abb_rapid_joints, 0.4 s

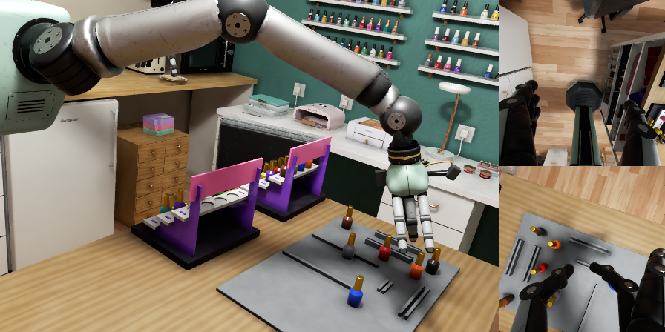R joints -40 126 -21 56 -30 38 -105, 450 -854 1017, 13 -31 -94, -92 -40 1, 23, tips 0 -21 145, 23 101 131, 0 20 147, -23 102 129. L joints 135 7 -127 78 -71 49 -116, 585 78 1158, 0 0 -100, 0 -100 0, 126, tips 0 76 145, 23 -74 147, 0 -74 147, -23 -74 147. Torso joints 731. Base. Camera -410 -1034 1397, 77 54 -34, 61 -78 14
T_ROB_R: MoveAbsJ [-40.3,126.1,-20.7,56.0,-30.4,37.6,-104.9], vmax, fine, tool0;
T_ROB_R: g_MoveTo 23.2;
T_ROB_R: Set_thumb [0.0,-21.2,144.9];
T_ROB_R: Set_index [23.0,100.6,131.1];
T_ROB_R: Set_middle [0.0,19.7,146.8];
T_ROB_R: Set_ring [-23.0,102.4,129.3];
T_ROB_L: MoveAbsJ [134.7,7.2,-127.5,77.8,-71.4,49.3,-116.2], vmax, fine, tool0;
T_ROB_L: g_MoveTo 126.1;
T_ROB_L: Set_thumb [0.0,75.7,144.9];
T_ROB_L: Set_index [23.0,-74.0,146.6];
T_ROB_L: Set_middle [0.0,-74.0,146.6];
T_ROB_L: Set_ring [-23.0,-74.0,146.6];
Set_torso [731.5];
Set_base [0.0,0.0,0.0];

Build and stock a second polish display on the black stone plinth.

T_ROB_R: MoveAbsJ [-45.2,123.5,-18.7,52.2,-24.9,37.8,-107.2], vmax, fine, tool0;
T_ROB_R: g_MoveTo 23.4;
T_ROB_R: Set_thumb [0.0,-21.1,145.0];
T_ROB_R: Set_index [23.0,103.2,128.5];
T_ROB_R: Set_middle [0.0,19.7,146.9];
T_ROB_R: Set_ring [-23.0,101.6,129.4];
T_ROB_L: MoveAbsJ [134.8,7.3,-127.5,77.9,-71.4,49.3,-116.3], vmax, fine, tool0;
